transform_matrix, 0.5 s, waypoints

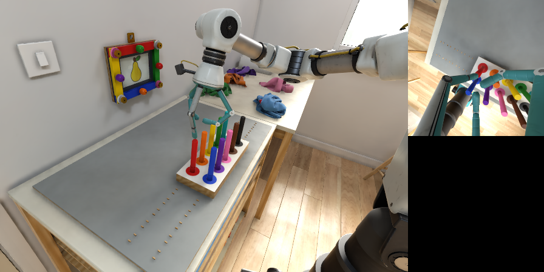R 485 -61 186, 2 26 -97, -7 -96 -26, 8, tips 0 0 200, 13 8 146, -14 8 146. Base. Camera 234 390 529, 37 -75 -56, -86 -50 9
matrix: 0.997 -0.069 0.019 0.485 -0.072 -0.963 0.260 -0.061 0.000 -0.261 -0.965 0.186; gripper: 0.008; thumb: 0.000 0.000 0.200; index: 0.013 0.008 0.146; middle: -0.014 0.008 0.146
base: 0.000 0.000 0.000

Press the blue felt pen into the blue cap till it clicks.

matrix: 0.997 -0.069 0.019 0.447 -0.072 -0.963 0.260 -0.060 0.000 -0.261 -0.965 0.191; index: 0.013 0.008 0.147
